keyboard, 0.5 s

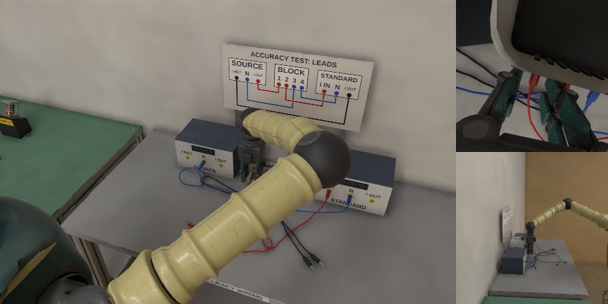R 51 904 1021, -1 100 -1, 93 0 -38, 34. Base. Camera 975, -2 61 79, 100 4 0

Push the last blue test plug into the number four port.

> a5 r20 s9 q4
